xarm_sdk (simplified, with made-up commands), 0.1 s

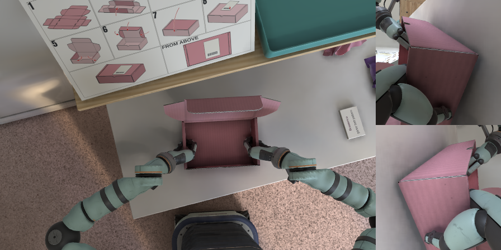R 549 -111 31, 57 2 -82, 2 100 4, 3, tips 12 32 103, 17 47 105, 4 48 104. L 552 113 31, 57 -4 -82, 1 100 -4, 3, tips 12 -31 104, 16 -46 103, 3 -47 104. Base. Camera 505 105 1184, 9 0 -100, -6 -100 0
right.set_servo_cartesian([549.2, -111.2, 30.7, 177.1, 34.7, 177.3])
right.set_gripper_position(33)
right.move_thumb(12.4, 31.7, 103.3)
right.move_index(16.9, 46.8, 104.5)
right.move_middle(4.1, 47.9, 104.2)
left.set_servo_cartesian([551.8, 113.2, 30.7, -177.2, 34.4, -179.1])
left.set_gripper_position(34)
left.move_thumb(11.7, -30.9, 103.7)
left.move_index(16.1, -46.3, 103.2)
left.move_middle(2.8, -47.1, 103.8)
base.move(0.0, 0.0, 0.0)

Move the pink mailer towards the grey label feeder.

right.set_servo_cartesian([548.1, -111.2, 31.2, 176.9, 34.7, 177.2])
right.set_gripper_position(0)
right.move_thumb(18.4, 65.3, 82.7)
right.move_index(16.5, 24.3, 92.2)
right.move_middle(3.7, 37.9, 98.3)
left.set_servo_cartesian([550.9, 111.7, 31.7, -177.1, 34.6, -179.1])
left.set_gripper_position(0)
left.move_thumb(18.4, -66.3, 82.5)
left.move_index(16.9, -27.3, 93.0)
left.move_middle(3.8, -38.0, 99.6)
base.move(38.6, 16.4, -3.5)
